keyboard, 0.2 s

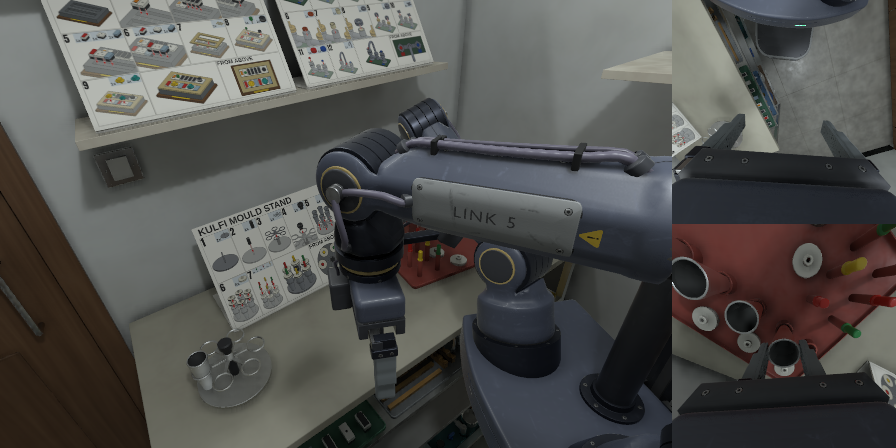R 183 619 1059, 0 100 0, -39 0 -92, 42. L 16 351 297, 0 100 0, 11 0 -99, 110. Base. Camera 727, -4 51 86, 100 9 0

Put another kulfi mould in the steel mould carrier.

R> a8 r44 s9 x10
